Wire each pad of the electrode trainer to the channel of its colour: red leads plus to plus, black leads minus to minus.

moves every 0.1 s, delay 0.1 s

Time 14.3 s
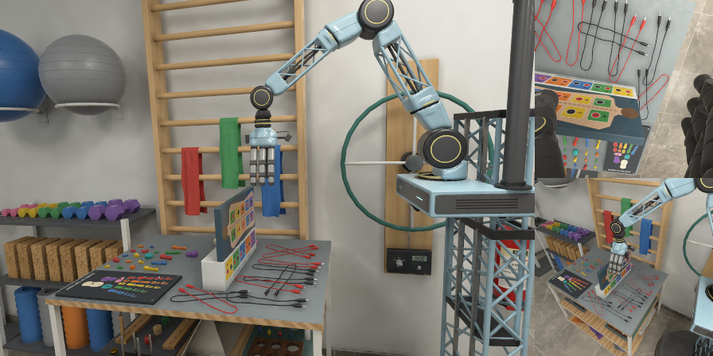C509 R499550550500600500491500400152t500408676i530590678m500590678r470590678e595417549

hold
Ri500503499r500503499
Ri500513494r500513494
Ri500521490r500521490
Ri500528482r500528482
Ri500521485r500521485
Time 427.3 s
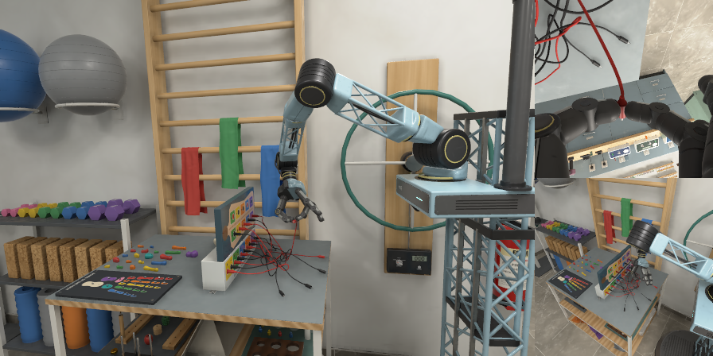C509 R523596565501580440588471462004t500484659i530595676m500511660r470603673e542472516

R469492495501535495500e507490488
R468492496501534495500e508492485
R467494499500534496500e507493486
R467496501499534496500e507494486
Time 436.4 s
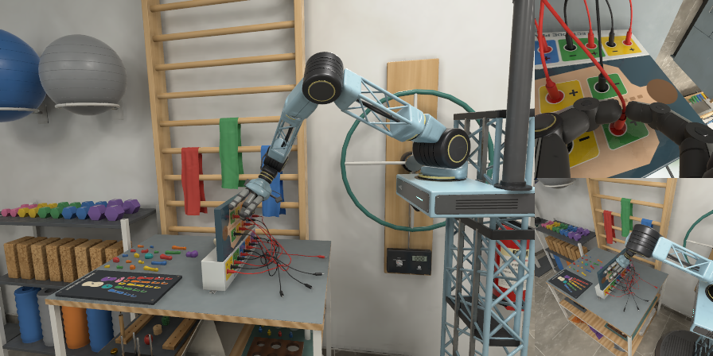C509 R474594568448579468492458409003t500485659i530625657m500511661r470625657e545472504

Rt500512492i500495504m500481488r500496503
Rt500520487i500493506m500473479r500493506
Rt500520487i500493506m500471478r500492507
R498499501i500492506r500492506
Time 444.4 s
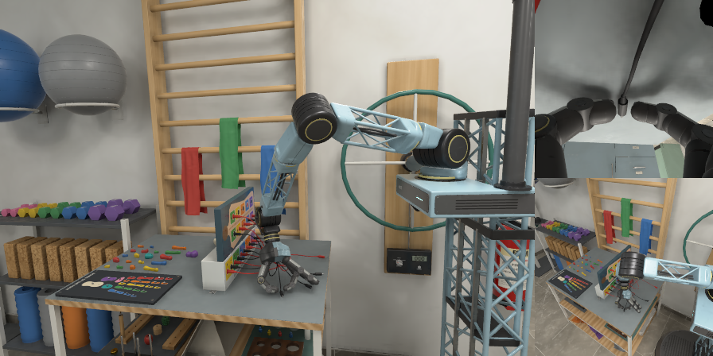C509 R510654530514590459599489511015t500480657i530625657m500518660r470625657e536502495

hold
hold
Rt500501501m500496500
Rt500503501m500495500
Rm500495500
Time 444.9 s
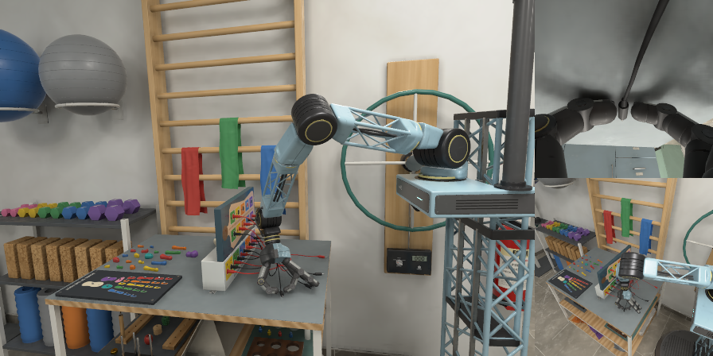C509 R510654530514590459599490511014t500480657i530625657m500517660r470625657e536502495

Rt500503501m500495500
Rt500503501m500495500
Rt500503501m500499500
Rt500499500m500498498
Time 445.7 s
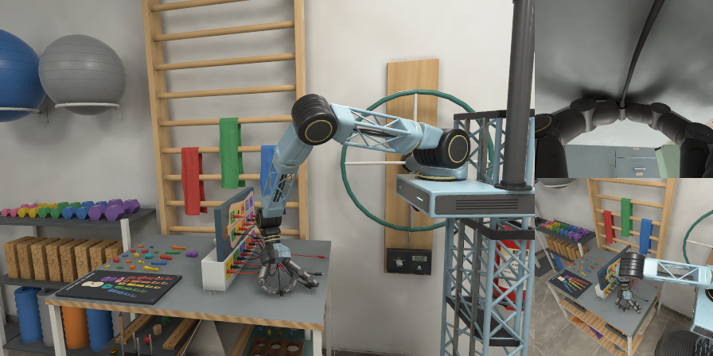C509 R510654530514590459599490511005t500482657i530621660m500511659r470619661e536501495

R500488500t500502500i500493505m500498500r500492506
R500490500i500497502r500492505
R500494500
R500498500i500498501m500497499r500498501
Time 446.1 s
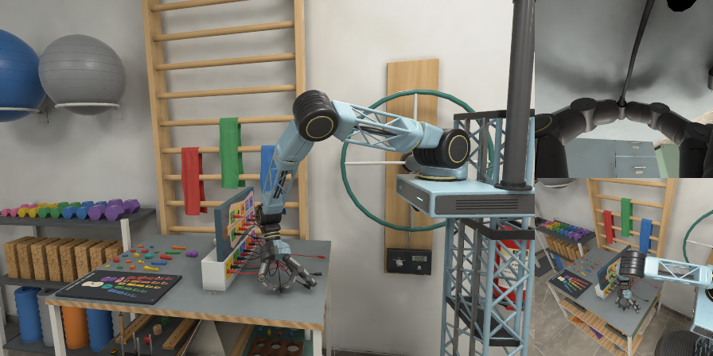C509 R510650530514590459599490511005t500483657i530613666m500511660r470610668e537498495

Rt500502499
hold
R500498500t500503499m500496499r500502499
R502491499500503499500t500505497i500498501m500492496r500500501
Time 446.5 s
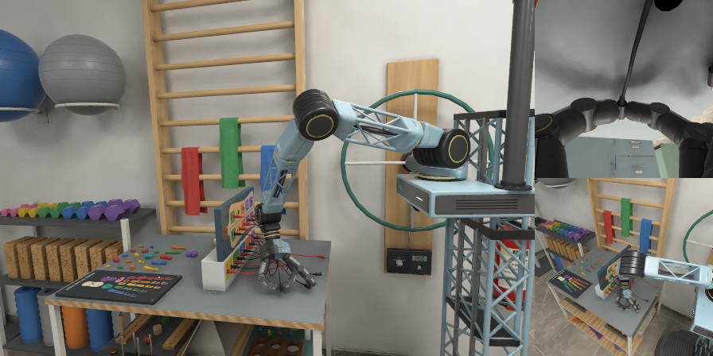C509 R510650530514590459599490511005t500483657i530611667m500511660r470609668e537498495

R505481497500506499500t500508496i500494503m500488493r500495503e507485493
R510465495500510498500i500492505m500487492r500492505
R515452494501515497500t500509495i500492505r500495503
R513445501501520496500t500510495i500492504m500485492r500494503
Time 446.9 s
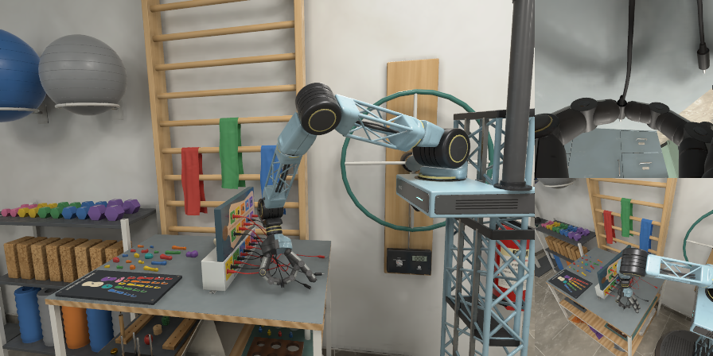C509 R513640529512590458599488501004t500483658i530605671m500511661r470605671e542487492

R510448509500525495500t500511494i500493504m500484491r500495503
R503453520499528494500i500495502m500483490e513464511
R500457527498531494500t500512493i500499501m500481489r500497501e510470515
R498459532498532494500t500513492i500501499m500481488r500499500e509472518
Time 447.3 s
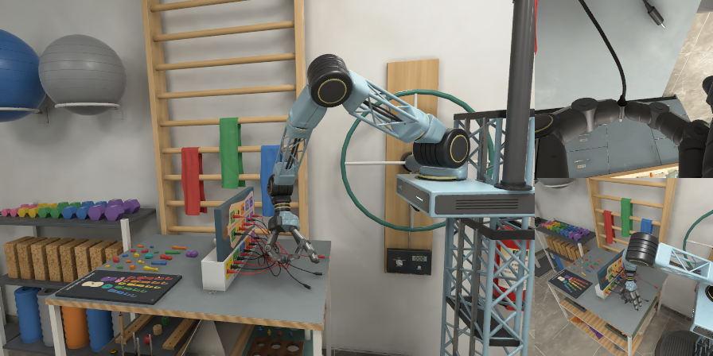C509 R516622532503590456594482471004t500483658i530598675m500511661r470600674e548473493

R497460533497533494500i500504498m500480487r500501499e509472520
R495462534496532494500r500503498e508475520
R493466535496532495500t500514491m500479486e507479520
R485474539496531495500m500478486e501487522
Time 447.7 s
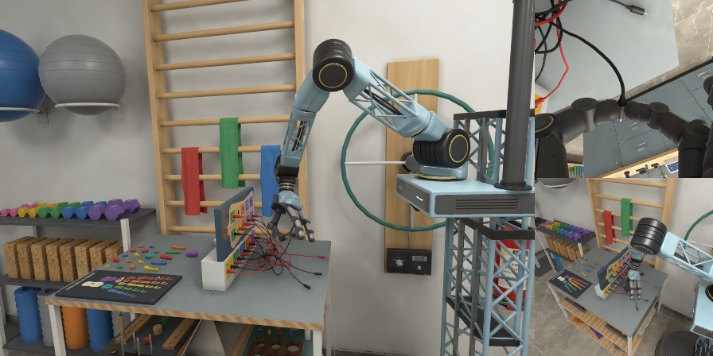C509 R514604547488588454566473430004t500483658i530600673m500511661r470600673e552460503

R477480543496531496500e495496524
R470486547495530497500t500515490m500477484r500499501
R469489548495530498500t500516490i500499500m500476484
R468489547495529498500
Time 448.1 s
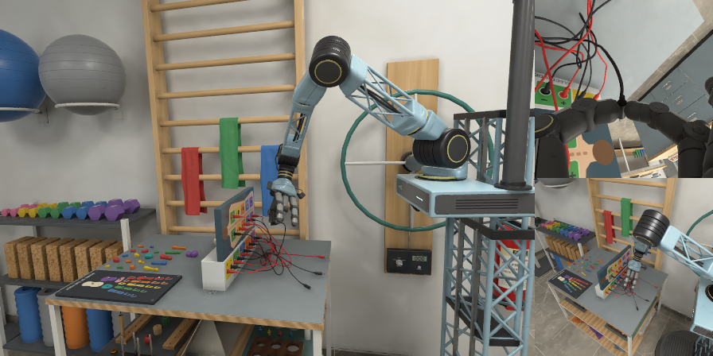C509 R504596564473586457529465411004t500483658i530601673m500511661r470601673e549460513

R467491545495528499500t500517489i500498501m500475483r500498501
R466495538496523500500e490510517
R468499530498517500500t500517488i500498501m500474481r500497501
R474501518499510500500
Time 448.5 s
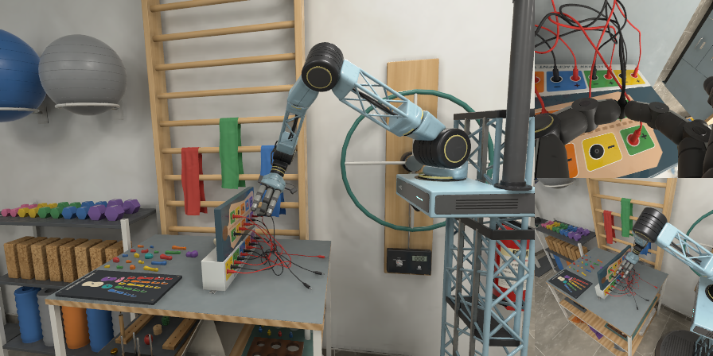C509 R492593580462585463498459409004t500484658i530599674m500511662r470600674e547462520

R482502509500505501500t500518488i500497502m500472480r500497501
R491501503
Rt500515490i500496502m500476484r500496502
Rt500512492i500494503m500481488r500493503
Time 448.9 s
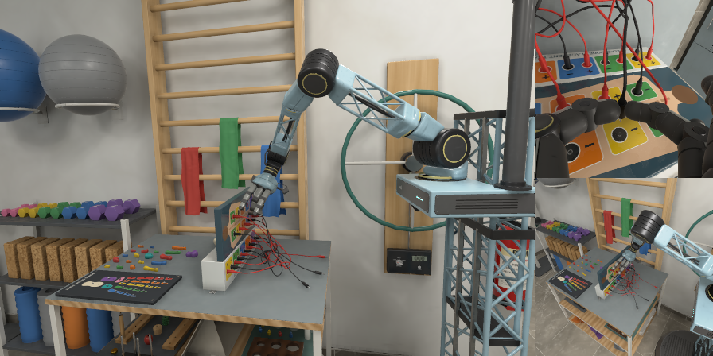C509 R484593585458584466489458410004t500484658i530597676m500511662r470596675e544465523

Rt500509494i500495502m500486492r500494503
Ri500498501r500498501
R497498502r500502500
R492495505500498501500i500502499r500503499
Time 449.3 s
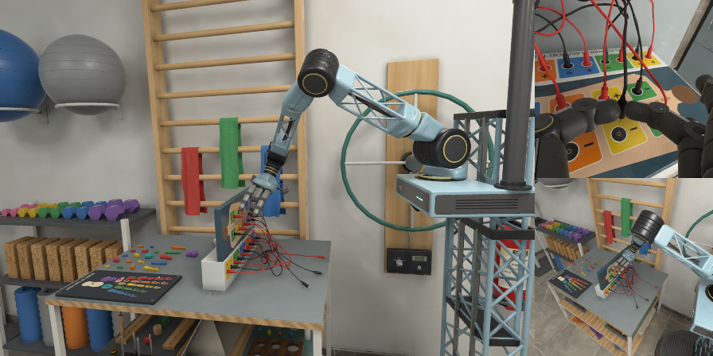C509 R484593585458584466490458410004t500484658i530592678m500511662r470591678e544465522

R489494507
R489496505500498501500
R491498502
R493500501
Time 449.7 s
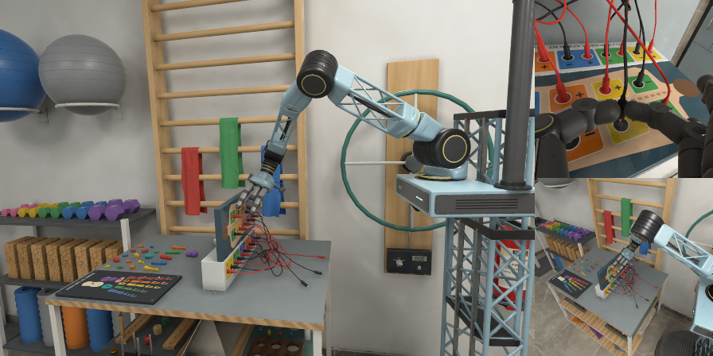C509 R480592587458584465492458410004t500484658i530594677m500511662r470594677e543466525

R496501501
hold
hold
hold
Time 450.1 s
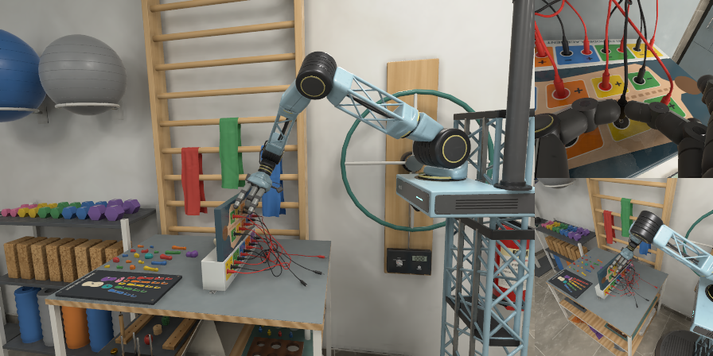C509 R479592587458584465492458410004t500484658i530594677m500511662r470594677e543466525

R497500499
R495501499
R494501499
R495500500
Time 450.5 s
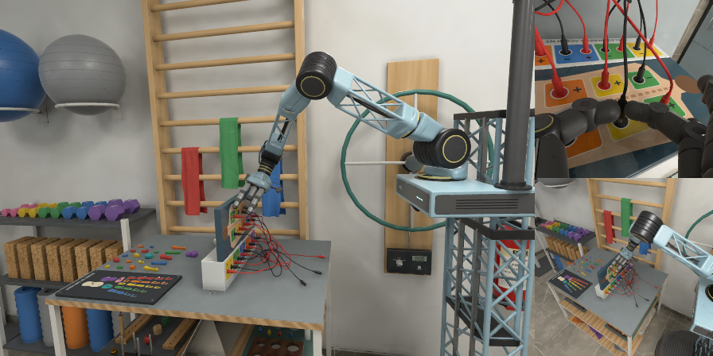C509 R477592587458584465492458410004t500484658i530594677m500511662r470594677e543467525

Rt500510494i500501499m500484490r500501499
Rt500512493m500482488
Rt500513492m500479486
Rt500515490m500476483
Rt500516489m500474481
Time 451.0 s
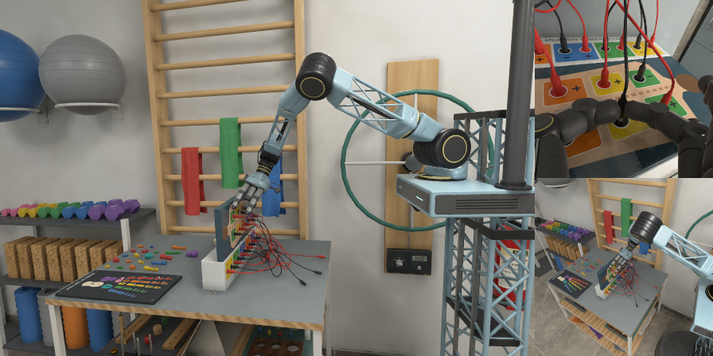C509 R477592587458584465492458410004t500484658i530595676m500511662r470595676e543467525

Rt500518488m500472479
hold
R498500500
hold
R498499499500498501500
R498498498500497501500
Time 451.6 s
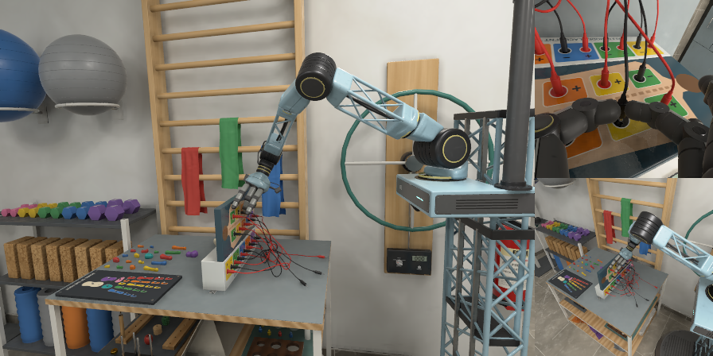C509 R477592587458584465492458410004t500484658i530595676m500511662r470595676e543467525

R497498497500497502500
R497498496500497502500
R496499497
R496500499t500514491m500470475
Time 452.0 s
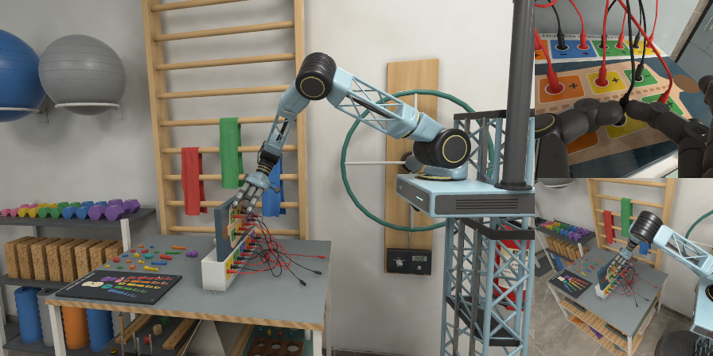C509 R476592586458583463497458409000t500490653i530595676m500507660r470595676e543467526

R496501501t500512495m500474480
R496500500
hold
Rt500513494m500474480
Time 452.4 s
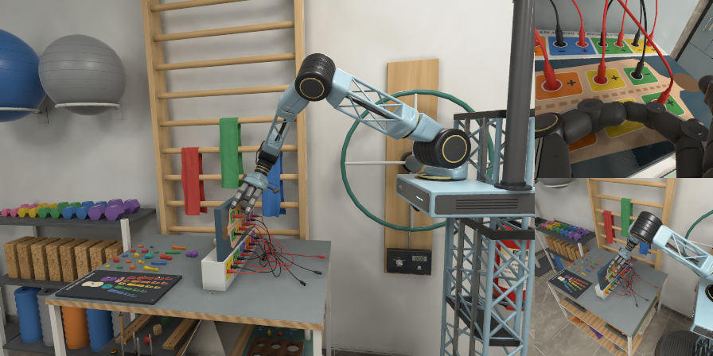C509 R474592586458583463498458409000t500490654i530595676m500507661r470595676e542468526

hold
R500500500500500500500
Rt500512493
Rm500474479
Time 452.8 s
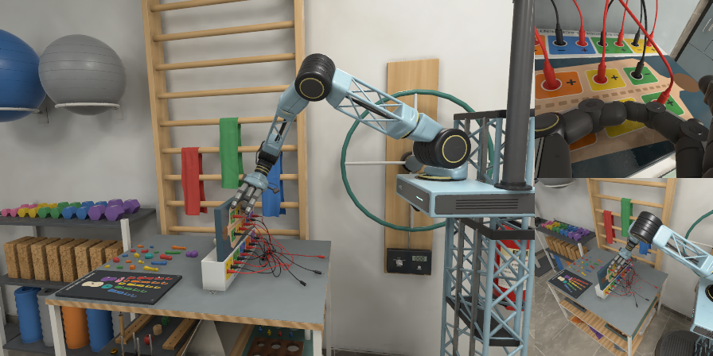C509 R475592587458583463498458409000t500491655i530595676m500507661r470595676e542468526

Rt500511493m500475479
hold
Rt500508494i500494503m500479483r500494503
Rt500504496i500491503m500484487r500491503
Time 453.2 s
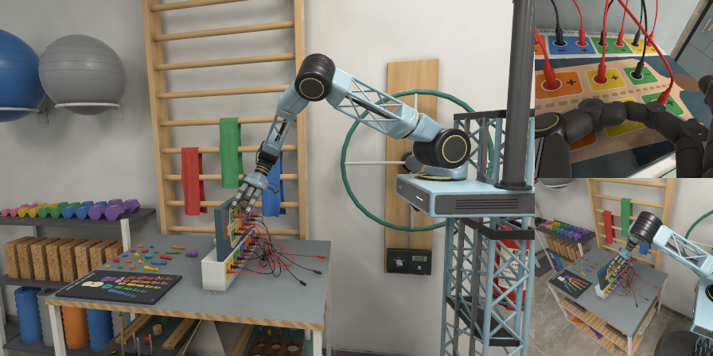C509 R475592586458583463498458409000t500491654i530594676m500507661r470594676e542468526

Rt500501498i500491503m500490491r500491503
Rt500498500i500491503m500496495r500494502
R504499500t500496502i500500501m500499497r500499501
R511496498t500491503i500519492m500507499r500508497
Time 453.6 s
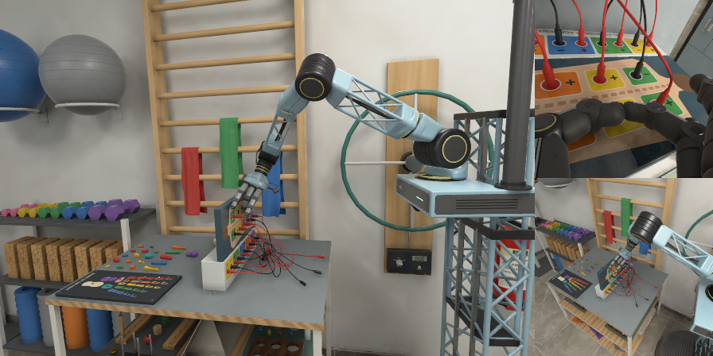C509 R475592586458583463498458409000t500489654i530584680m500507660r470590678e542467526

R525494495501501500500t500487504i500528487m500515501r500527486
R539493491503500500500t500487503i500527485m500516502r500524487
R549501490506500500500t500492502i500517490m500511502e515481478
R552513489510500499500i500515488m500504501r500513490e513488472
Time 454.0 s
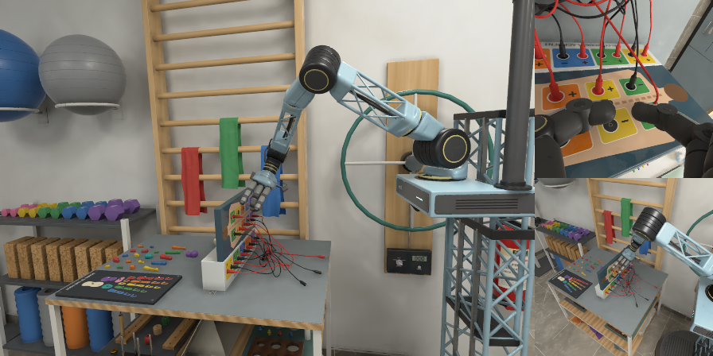C509 R489590584457584466498462408023t500476657i530613666m500522661r470614666e547460521

R552525488512500499500t500500501i500511491r500511491e509496468
R551529488514500499500t500501500m500499499e507502466
R549529490514500499500m500498499e504507466
R544527490513500500500t500502500e502510468
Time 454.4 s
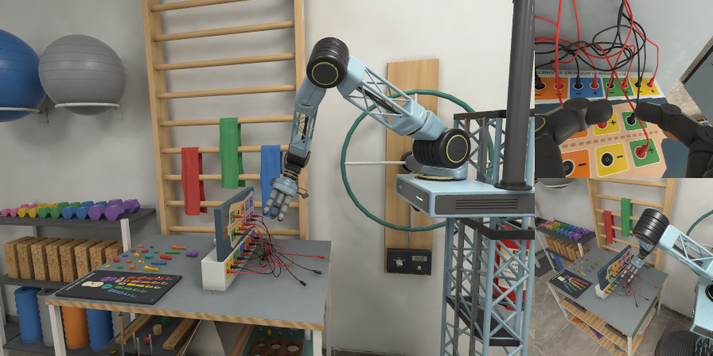C509 R509601579457589482498479402023t500476657i530624657m500522660r470624657e550460508

R533521492510501500500e501511474
R523514495507501499500m500499500
R512508498m500499500
hold
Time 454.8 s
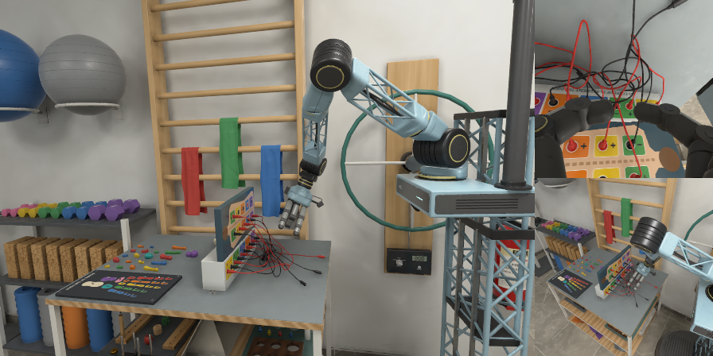C509 R520607577457590492497489401020t500477658i530624657m500521660r470625657e550463501

Rt500501500m500499500
Rm500499500
hold
Rt500500501m500500501
Rt500491510m500509509
Rt500470520m500532519
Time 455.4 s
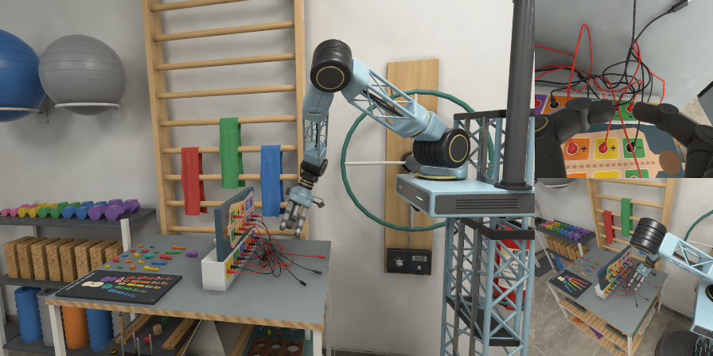C509 R520607577458590491497489401019t500478658i530624657m500520660r470625657e550464501

Rt500443520m500552519
Rt500441510m500560509
Rt500457501
Rt500476495m500523496
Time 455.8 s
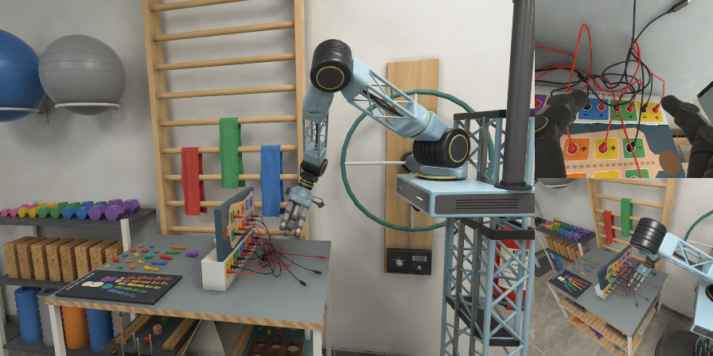C509 R520607577458590491497489401129t500425680i530624657m500577681r470625657e550464501

Rt500488497m500508498
Rt500494498
R500499500500499500500t500500499m500498500
R500496501499496497500t500505499m500493500
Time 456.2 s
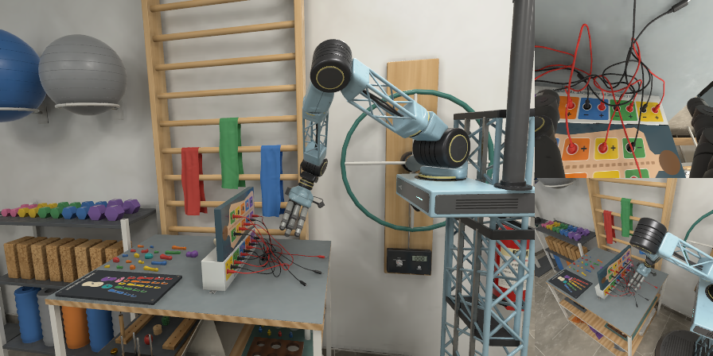C509 R520607577458590491497489401152t500408676i530624657m500591678r470625657e550464501

R499491502498492493500t500508500m500490500e501496506
R498486503497486488500t500510500m500490500e497507497
R498482504496482484500t500511500m500490500e492520490
R497479504497478481500t500509500m500490500e491520492
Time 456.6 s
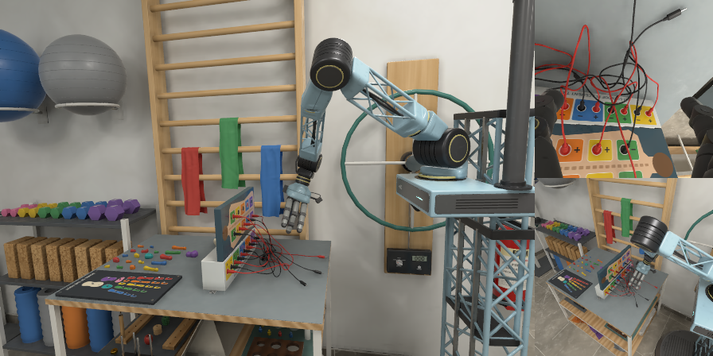C509 R519604578467593485507487401141t500416676i530624657m500580678r470625657e550463501

R497475505499474479500t500507499m500489499e493514496
R497471507502470480500t500506499m500489499e496509495
R497470507506467483500t500506500m500489500e501507488
R496475506510467490500t500507500m500490500e506504480
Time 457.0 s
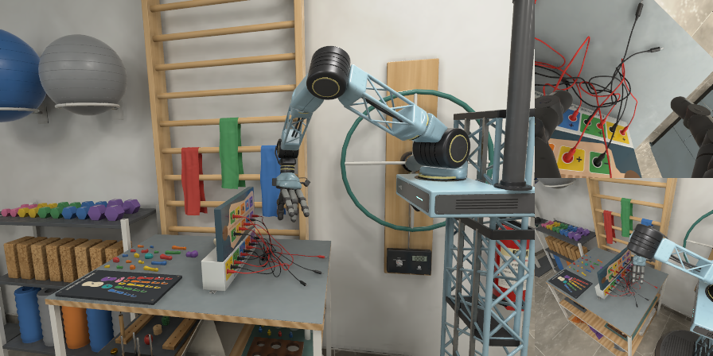C509 R519593580503598479540479411116t500426676i530624657m500566678r470625657e548470497

R496485506512467498500t500508500m500489501
R495501506511469506500t500509500m500488500
R492520507510471512500t500509500m500488500
R487533508507475517500t500509500m500488500
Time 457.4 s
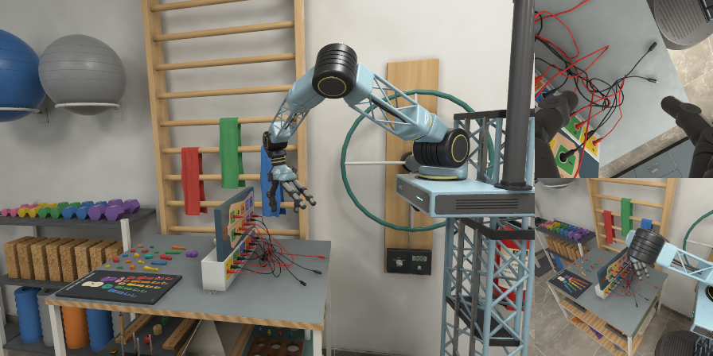C509 R517589583509600496575491435095t500434676i530624657m500553678r470625657e552468490

R478540509504478518500t500509500m500489500e495495519
R471540511502481518500t500509500m500489500e487501530
R467537511500484516500t500509500m500488500e483507533
R469529509499487514500t500509500m500488500
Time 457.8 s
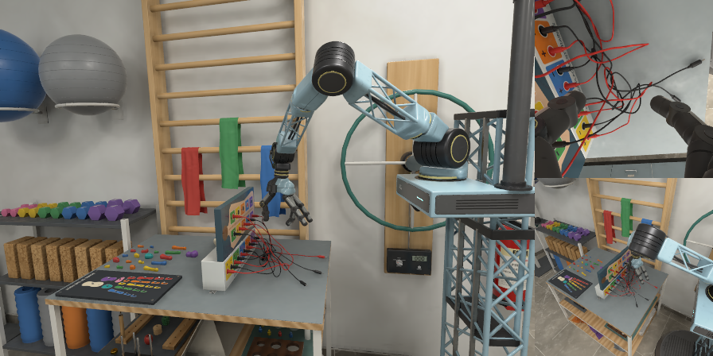C509 R509603586488599501590511458076t500443676i530624657m500542678r470625657e550467497

R477519507499491510500t500510500m500488500
R486511505500495507500t500511500m500488500
R493505502t500512500m500489500
Rt500512500m500495500
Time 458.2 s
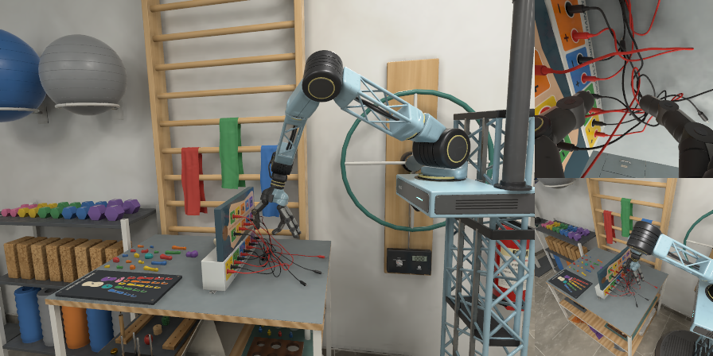C509 R499612589474597498592524471048t500455676i530624657m500526678r470625657e545470507

Rt500512500m500496500
Rt500513500
Rt500513500
Rt500502499m500498499
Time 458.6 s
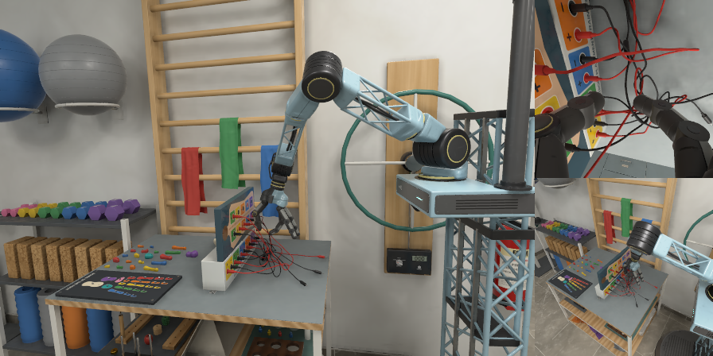C509 R498612589474596498592525470030t500468676i530624657m500521678r470625657e545470507

Rt500508497i500497503m500487495r500497503
Rt500503500i500501500m500499500r500501500
Rt500505500m500502501
Rr500501499
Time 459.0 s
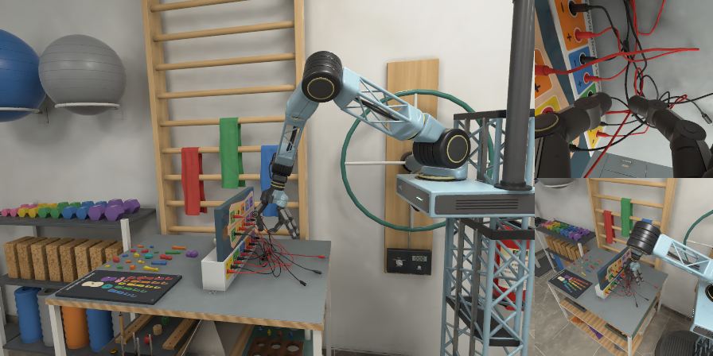C509 R498612589474596498592525470017t500475675i530624658m500515676r470624657e545470507

Rt500503499i500499501m500496499r500499500
Rt500502500i500499500m500501500r500501499
Ri500499500
R499505500i500501499r500505496
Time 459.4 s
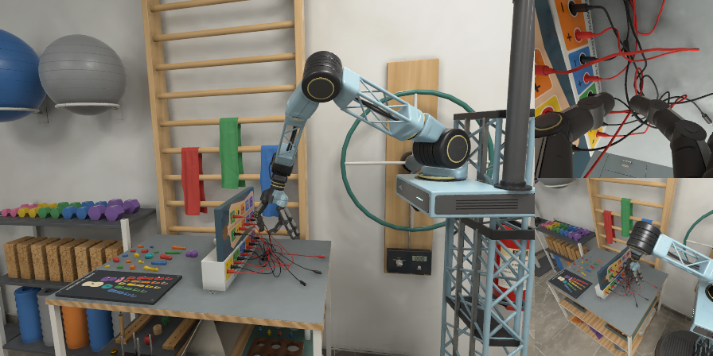C509 R498612589474596498592525470016t500477675i530624658m500516677r470621660e545470507

R497514500r500503497
R495522501
R495524501
R495524500
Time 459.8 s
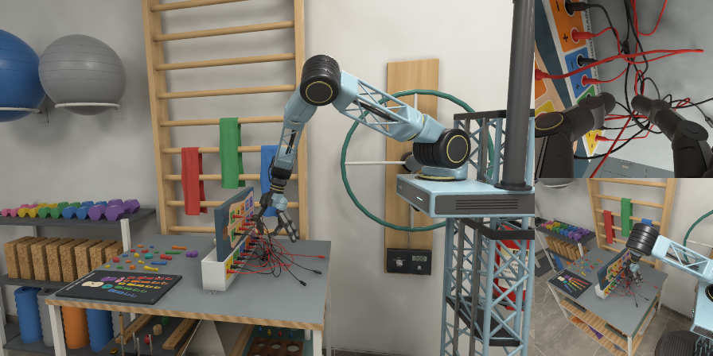C509 R497618589474596498592524470018t500478676i530625656m500519678r470625657e541475509

R495523500
R496523501
R498519501e492517502
R500512500
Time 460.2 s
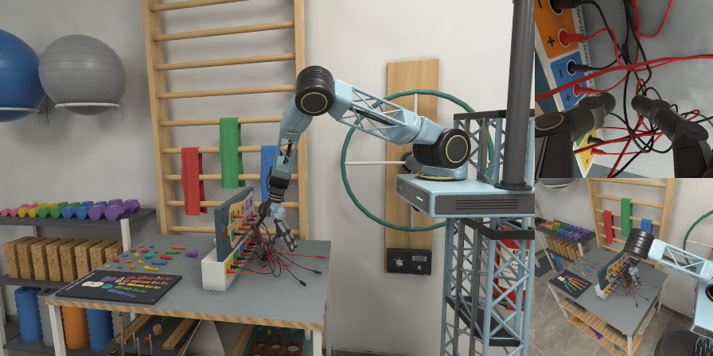C509 R495626589474596498592524470018t500478676i530625657m500519678r470625657e539481510

R500505499
hold
hold
Rt500503500m500497500
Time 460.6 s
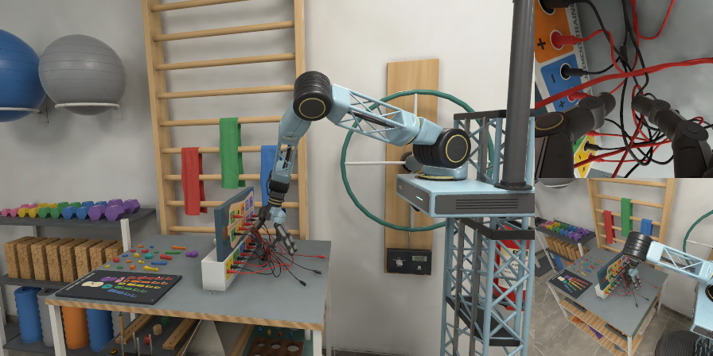C509 R495629589474596498592525470018t500478676i530625657m500519678r470625657e537484510

Rt500504500m500496500
Rt500504500
Rt500504500m500496500
Rt500504500m500496500
